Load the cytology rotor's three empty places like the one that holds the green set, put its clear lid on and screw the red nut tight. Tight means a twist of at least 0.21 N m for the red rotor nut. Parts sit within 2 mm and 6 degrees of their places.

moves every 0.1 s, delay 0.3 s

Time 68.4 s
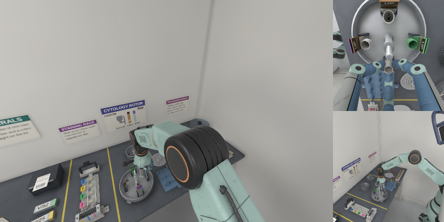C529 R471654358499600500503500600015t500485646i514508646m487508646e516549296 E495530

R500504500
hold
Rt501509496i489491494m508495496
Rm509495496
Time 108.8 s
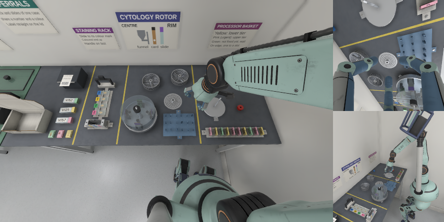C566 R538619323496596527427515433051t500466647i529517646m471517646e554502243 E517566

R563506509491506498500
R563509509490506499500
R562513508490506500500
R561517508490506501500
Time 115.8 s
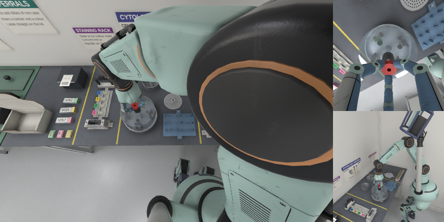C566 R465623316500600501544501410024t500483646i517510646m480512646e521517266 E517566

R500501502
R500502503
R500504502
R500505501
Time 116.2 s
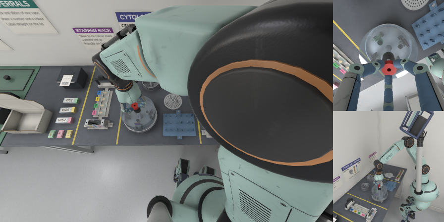C566 R465623316500600501544501410024t500483646i517510646m480512646e522517266 E517566

R500505500
R500505500
R500505500
R500505500
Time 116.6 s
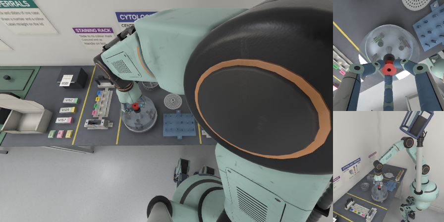C566 R465625316500600501544501410024t500483646i517510646m480512646e521517267 E517566

R500503500
hold
hold
R500501500500524500500
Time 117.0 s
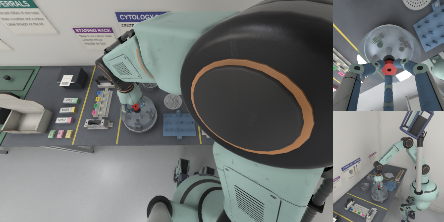C566 R465627316500600501544501410024t500483646i517510646m480512646e520518267 E517566

R501501499500548500500
R501501499500556500500i487495495
R501501498500557500500
R500501498500558500500
R500501498500558500500
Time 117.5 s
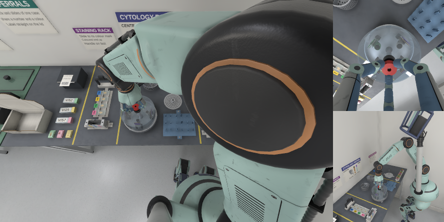C566 R465627316500600501511501401024t500483646i518510646m480512646e521518267 E517566

R499501498500557500500
R499501498500557500500
R498501498500558500500
R498501498500557500500
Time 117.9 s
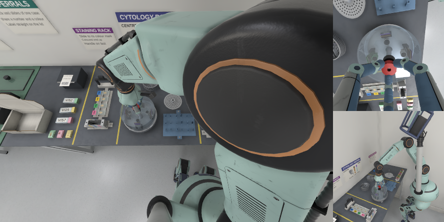C566 R466627316500600501439501421024t500482646i517510646m480512646e521518267 E517566

R498501498500558501500
R497501499500558501500
R497501499500557500500
R497501500500557500500
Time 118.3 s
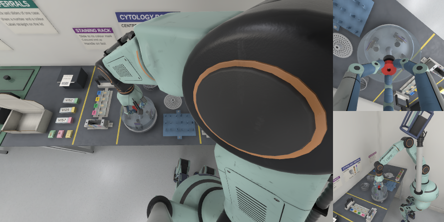C566 R465627315500600501400500505024t500482646i517509646m480511646e521518267 E517566

R497501500500558500500
R497501500500557501500
R497501501500556501500
R498501501500557500500
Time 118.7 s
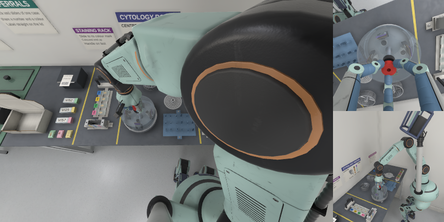C566 R465627315500600501440499580024t500482646i517510646m479511646e520518267 E517566

R498501502500558500500
R498501502501558500500
R499501502501557500500
R499501502500558501500
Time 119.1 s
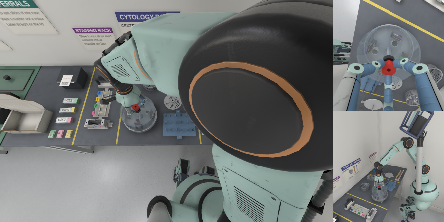C566 R464627315500600501521499598024t500482646i516510646m479511646e520518267 E517566

R500501502500557501500
R500501502500557500500
R500501502500557500500
R501501501501554500500
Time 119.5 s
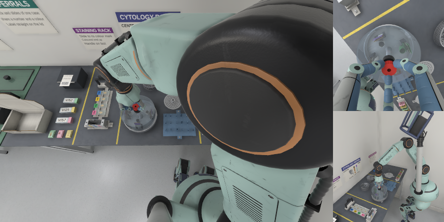C566 R464627316500600501582499557024t500483646i516510646m479512646e520518268 E517566

R501501501501534500500
R500501500500512500500i488495494m514491492
hold
hold
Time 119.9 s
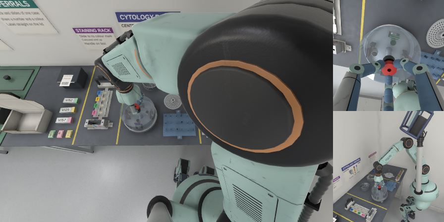C566 R464627316500600501594501466024t500483646i517510646m480512646e520518268 E517566

R499501500500498500500t500506497i490496496m510493495
R500501500500496500500t500502499i497499499m504498499
R500501500500491500500t500499500i501500500m499500500
R500501500500483500500t500497500i503501500m498502500
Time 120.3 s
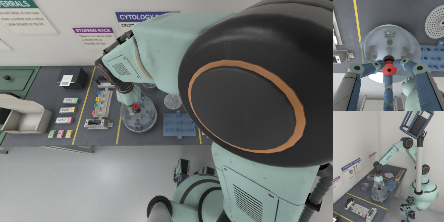C566 R464628316500600501590501456024t500483646i517510646m480512645e520518268 E517566

R500501500500467500500t500495500i505502500m496503500
R500501500500451500500t500491500i506503500m495504500
R500500500500444500500i504502500
R500500500500442500500t500496500m499500500
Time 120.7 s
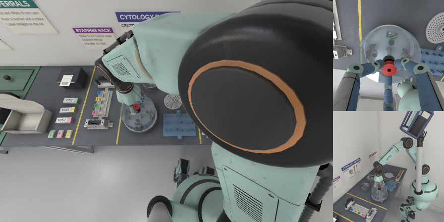C566 R464628316500600501595501469028t500481646i518511646m478512646e520518268 E517566

R500499500500441500500m503498500
R500499500500442500500m503498500
R500500499500442499500m502499501
R500500499500443499500
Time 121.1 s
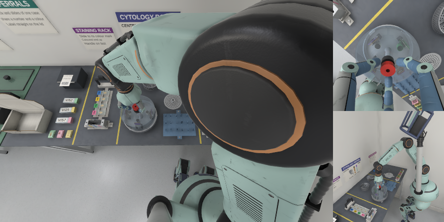C566 R464628316499600501589500546041t500473646i523514646m473516646e520518268 E517566

R500500500499442500500
R500500500499442500500
R500500500500442500500
R500500500500442500500
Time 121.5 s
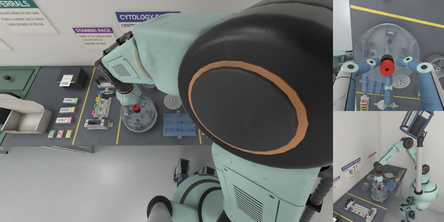C566 R464628316500600501522499598039t500473646i523514646m476514646e520518267 E517566

R500500500500442500500
R501500500500442499500
R501500499500442499500
R500500499500442500500
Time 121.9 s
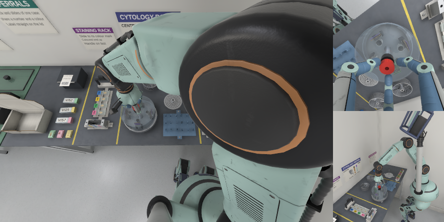C566 R464628316499600501448499586039t500473646i523514646m476514647e520518268 E517566

R500500500500442500500
R500500500500442500500
R500500500500442500500
R500500499500442499500
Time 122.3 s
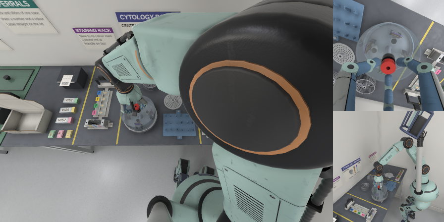C566 R465628316500600501401500515039t500473646i523514646m476514647e520518267 E517566

R500500499500443499500
R500500500500442500500
R500500500500441500500
R500500500500442500500
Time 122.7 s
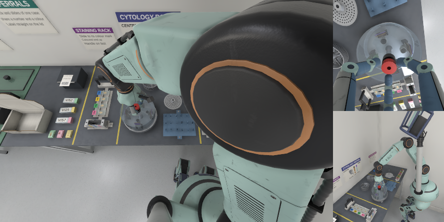C566 R465628316500600501432501426039t500473646i523514646m476514647e520518267 E517566

R500500499500442500500
R500500499500447500500
R500499500500467500500
R500500500500488500500
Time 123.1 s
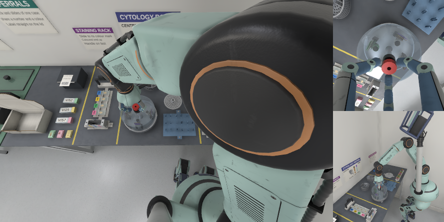C566 R465628316500600501503501400039t500473646i523514646m476514647e520518267 E517566

hold
R500500500
Rt500504500i496498500m505497500
hold
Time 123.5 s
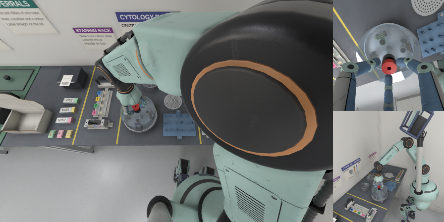C566 R465628315499600501561501421039t500473646i523514646m476514647e520518267 E517566

Rt500504501
Rt500504500i496498500m505497499
Rt500504500i496497500m505497500
Rt500505500i501500500m501500500
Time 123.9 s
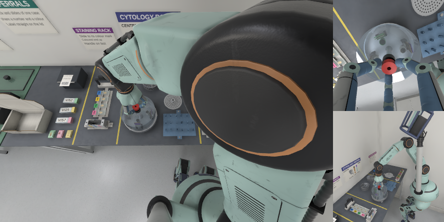C566 R465627315499600501561501420031t500476646i521512646m480512647e520518267 E517566

Rt500502500i497498499m503499499
Rt500505497i491495496m508495496
Rt500507496i488493494m511494494
Ri489494495m510494495
R500500500500504500500
R500500500500525500500i490495496
R500500501500547500500m509495496
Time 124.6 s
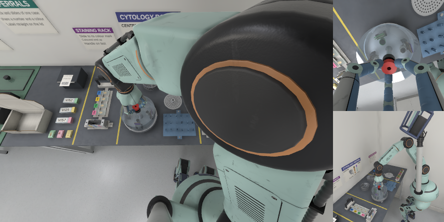C566 R465628315499600501560501420025t500480646i519511646m482510646e520518267 E517566

R501500501500556500500t500507497i489495495m510495495
R501500500500559500500t500508497i488494495m511494495
R501500500500560500500t500509496i487493494m513493494
R501500500500560500500t500510496i486493493m513493493
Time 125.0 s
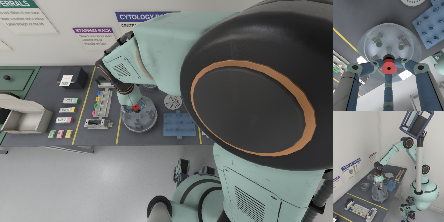C566 R465628316499600501528501404025t500480646i519511646m483510646e520518267 E517566

R501500500500559500500
R500500499500560500500
R500500499500560501500
R500500499500559501500
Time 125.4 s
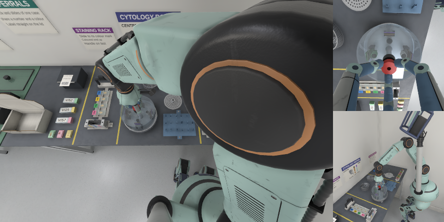C566 R465628316500600501453501412025t500480646i519511646m483510646e520518267 E517566

R500499499499559500500
R500500499499559500500
R500500499500559500500
R500499499500559500500
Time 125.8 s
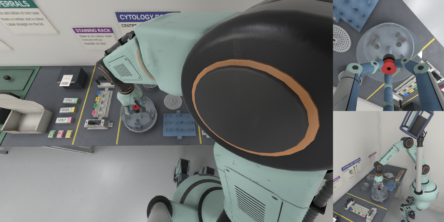C566 R465628316499600501400499494025t500480646i518511646m482510646e520518267 E517566

R499500499500560501500
R499500500501560501500
R499499500500559500500
R499499500500559500500
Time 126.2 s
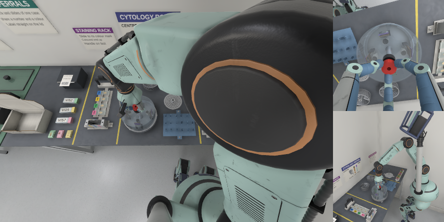C566 R465628315500600500432500574025t500480646i518511646m482510646e520518267 E517566

R499500500500560500500m515494494
R499500500500560501500
R499500500500560501500
R499500501500560500500
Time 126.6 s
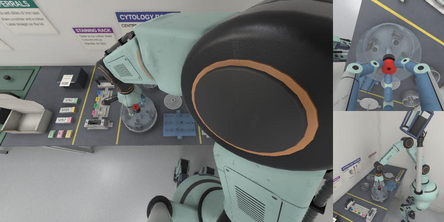C566 R465628315499600501504499600025t500480646i518511646m482510646e521518267 E517566

R499500501500558500500
R500500501500559500500
R500500501500559500500
R500500501500555500500
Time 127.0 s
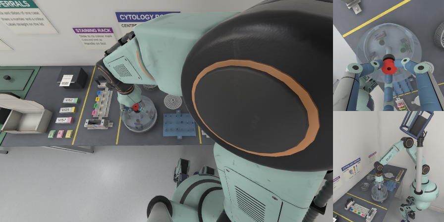C566 R465628315499600501581500559025t500480646i518511646m483510646e520518267 E517566

R500500501500535500500
R500500500500512500500
hold
hold
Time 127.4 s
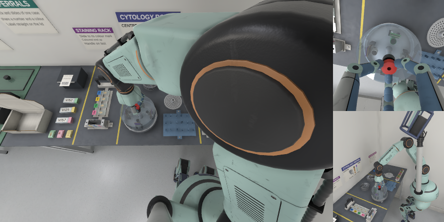C566 R465628315499600501597501475025t500480646i518511646m483510646e520518267 E517566

R500500500500498500500t500507497i489495496m511495495
R500500500500496500500t500502499i496498499m504498499
R500500500501491500500t500499500i501500500m499501500
R500500501501484500500t500497500i503501500m497502500
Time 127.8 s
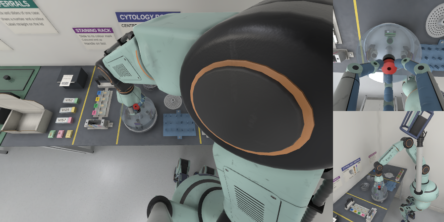C566 R465628315499600501590501456025t500480646i519511646m483510646e520518267 E517566

R500500500500467499500t500495500i504502500m496503500
R500500500500451499500
R500500500500444500500i501501500m498502500
R501500500500442500500t500498500i501500500
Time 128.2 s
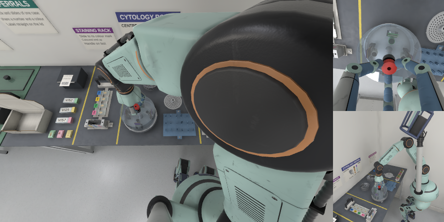C566 R465628315499600501594501465028t500479646i520512647m481510647e520518267 E517566

R501500500500443500500m499501500
R500500500500442500500
R499500500500442500500
R500499500500442500500
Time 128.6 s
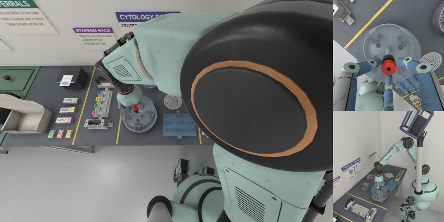C566 R465628315499600501589500546036t500474646i523514647m477513647e520518267 E517566

R500499500500441500500
R500500500500442500500
R500500501500442499500
R500500501500442499500
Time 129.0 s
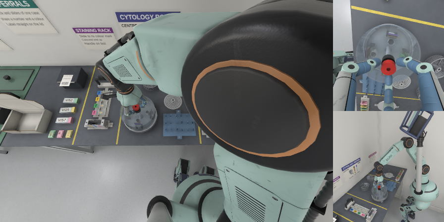C566 R465628315499600501522499598037t500473646i523513647m477514647e521518267 E517566

R500500500500443500500
R500500499500443500500
R500500500500442500500
R500500500500442500500
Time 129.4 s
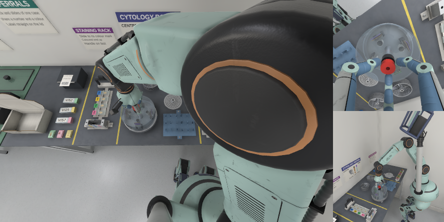C566 R465628316499600501438499579037t500473646i523513647m477514647e520518267 E517566

R500500500500441500500
R500500500500442500500
R500500500500442500500
R500500500501443500500
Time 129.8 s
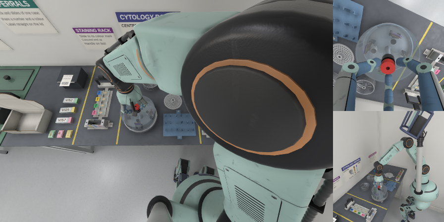C566 R465628315499600500400499505037t500473646i523513647m477514647e521518267 E517566

R500500500501443500500
R500500500500442500500
R500500500500442499500
R500500500501442500500
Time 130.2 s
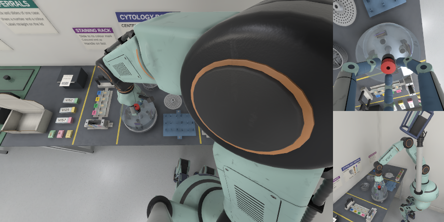C566 R465628315499600500433499426037t500473646i523513647m477514647e520518267 E517566

R500500500500442500500
R500500500500446500500
R500500500500467500500
R500500500500488500500
